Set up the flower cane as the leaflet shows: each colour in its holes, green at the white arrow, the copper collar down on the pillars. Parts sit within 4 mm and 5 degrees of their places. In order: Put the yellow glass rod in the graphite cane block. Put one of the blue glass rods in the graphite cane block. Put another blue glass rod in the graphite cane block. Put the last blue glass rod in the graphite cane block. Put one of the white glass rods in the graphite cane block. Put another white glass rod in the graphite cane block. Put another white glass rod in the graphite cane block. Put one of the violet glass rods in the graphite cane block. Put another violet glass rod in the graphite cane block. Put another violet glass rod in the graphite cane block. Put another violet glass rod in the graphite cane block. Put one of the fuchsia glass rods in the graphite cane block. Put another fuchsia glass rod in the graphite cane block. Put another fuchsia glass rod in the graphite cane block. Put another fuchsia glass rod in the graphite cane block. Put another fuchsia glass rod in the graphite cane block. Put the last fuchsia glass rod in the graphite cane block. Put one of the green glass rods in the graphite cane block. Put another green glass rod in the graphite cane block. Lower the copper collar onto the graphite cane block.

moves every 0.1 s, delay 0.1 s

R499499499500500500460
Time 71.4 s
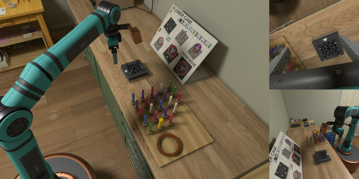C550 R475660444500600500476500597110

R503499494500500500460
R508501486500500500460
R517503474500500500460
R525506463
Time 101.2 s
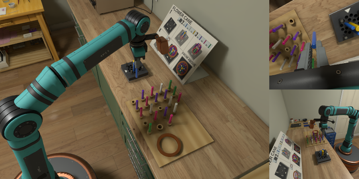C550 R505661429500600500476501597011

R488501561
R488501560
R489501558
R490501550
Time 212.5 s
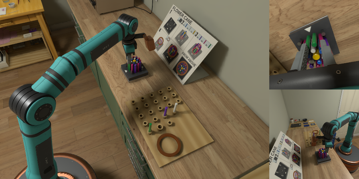C550 R494683461500600500476500597028

R511491464500500500540
R516495450500500500540
R519497442500500499540
R520498438500500499520
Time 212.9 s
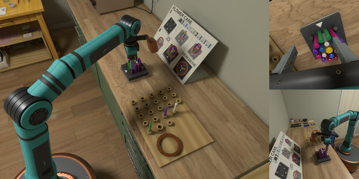C550 R497680450500600500475500597089

R520498437
R520498438
R520499438
R520499437
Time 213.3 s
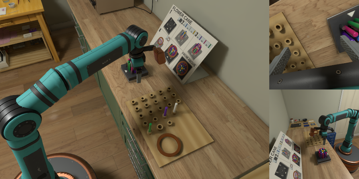C550 R505680428500600500475500597109

R520499437
R521498437
R521499438
R521498438
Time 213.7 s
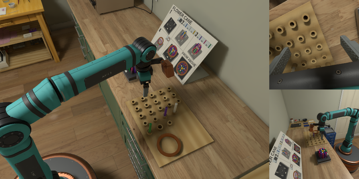C550 R513680406500600501475499597109

R520499437
R520499437
R520499437
R520500438
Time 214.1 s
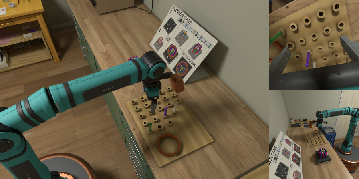C550 R520681384500600501475499597109

R521502438
R521505438
R521508439
R519515441
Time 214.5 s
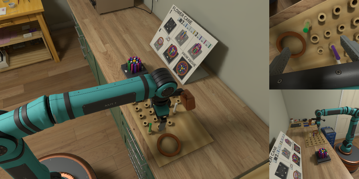C550 R528681362500600501475499597109

R518524447
R512535464
R506541481
R501536495
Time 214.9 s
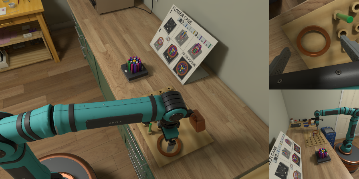C550 R535689343500600501476499597109

R499525499
R499513500
hold
hold
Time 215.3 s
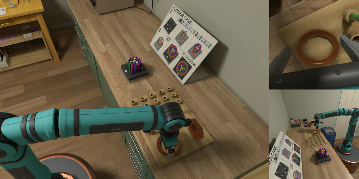C550 R535700341500600500475500597109

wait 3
R499499501
R499499502
hold
hold
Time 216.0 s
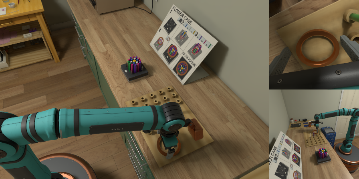C550 R535701342500600500475500597109

hold
R501505501
R503512503
R507515504
R510513504
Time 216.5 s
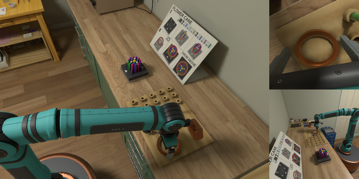C550 R536703342500600500475500597109

R512508503
R512505503
R509501502
R506499501
